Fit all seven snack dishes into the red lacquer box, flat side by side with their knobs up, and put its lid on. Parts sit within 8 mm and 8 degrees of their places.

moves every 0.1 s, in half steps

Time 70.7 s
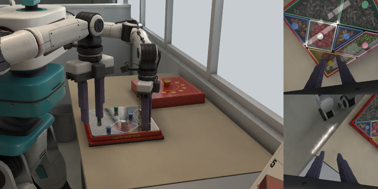C521 R468609482500600500570500571040e425549421 L508642545500600500519500598040e492572618

hold
hold
hold
L501472501500500500518e501480504
L503444506e501466510
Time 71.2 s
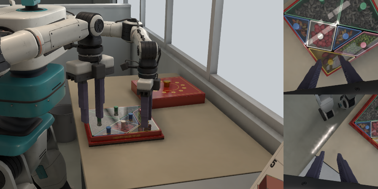C521 R468609482500600500570500571040e425549421 L508640545500600500519500598058e492570618

L508430534e499462531
L516436568
L525460598
L529484614
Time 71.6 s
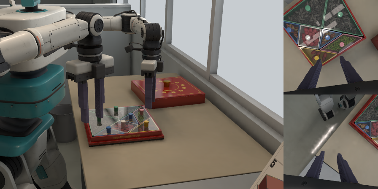C521 R468609482500600500570500571040e425550421 L512627561500600500519500598058e490564631

L528500621
L530500621e462496593
L530500621e457494586
L529500619e455498577
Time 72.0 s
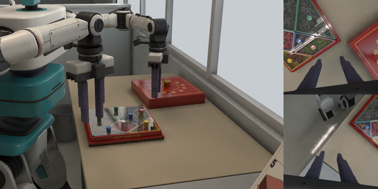C521 R468609482500600500570500571040e425549421 L518627588500600499519501598058e482564651

L529502619e455500571
L530500621
L530500621
L530500621
